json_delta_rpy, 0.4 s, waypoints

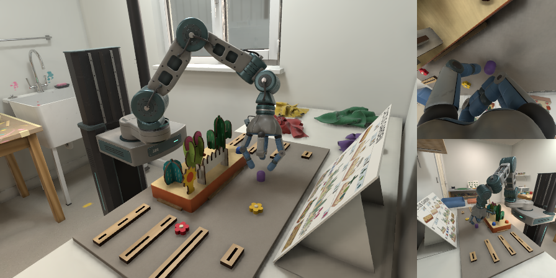R 585 80 67, 12 -36 -93, 94 33 0, 38, tips 0 -29 157, -23 0 96, 0 28 157, 17 0 125. Base. Camera 936 -580 477, -60 70 -39, 77 63 -6

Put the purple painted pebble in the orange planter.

{"arm": {"position": {"x": 0.2, "y": 0.0, "z": -25.8}, "rotation": {"roll": 0.1, "pitch": -0.1, "yaw": -0.1}, "thumb": {"thumb_x": 0.0, "thumb_y": 0.0, "thumb_z": 0.1}, "index": {"index_x": -0.7, "index_y": 0.0, "index_z": 2.9}, "middle": {"middle_x": 0.0, "middle_y": -0.2, "middle_z": -0.4}, "ring": {"ring_x": 3.4, "ring_y": 0.0, "ring_z": -4.4}}}
